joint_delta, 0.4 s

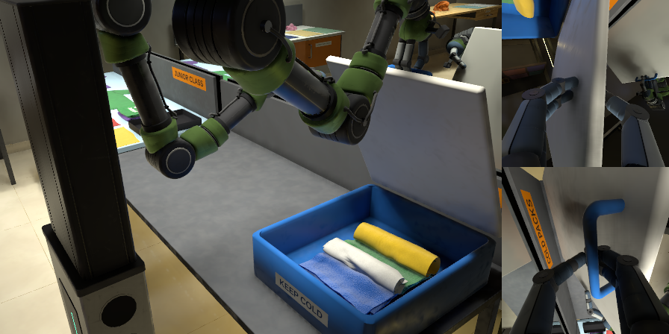R joints -14 48 94 -9 -105 -171, 675 -95 1361, -3 0 -100, -100 2 3, 0, tips 0 -5 144, 12 7 146, -12 8 146. L joints 0 7 112 30 -33 -150, 669 89 1264, 58 -73 -37, 81 43 40, 23, tips 0 18 145, 12 -18 146, -12 -25 147. Torso joints 818. Base. Camera -266 -772 1644, 51 75 -42, 82 -58 -4

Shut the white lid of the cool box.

R498492515497500499500t500520488i500483492m500483492 L500502495497502503485t500494498i500502499m500507498 B500500500
